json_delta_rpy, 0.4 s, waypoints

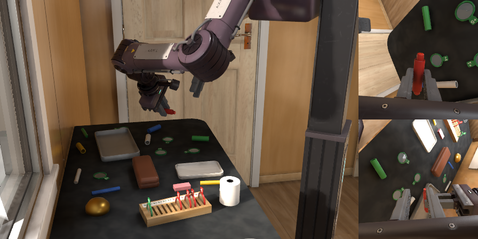R 314 58 991, 0 71 -71, 0 71 71, 26. L 385 141 940, 0 -63 -78, 0 78 -63, 16. Base. Camera -238 1226 1365, 44 -83 -34, -89 -46 -1

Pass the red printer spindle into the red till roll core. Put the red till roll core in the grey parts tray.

{"right": {"position": {"x": -0.2, "y": -47.5, "z": 20.8}, "rotation": {"roll": 0.1, "pitch": -0.1, "yaw": 0.1}, "grip": 0.45}, "left": {"position": {"x": 50.2, "y": 40.7, "z": -17.0}, "rotation": {"roll": 15.9, "pitch": -0.2, "yaw": -0.1}, "grip": 0.00}, "base": {"forward": 0.0, "left": -0.1, "turn_left": 0.0}}
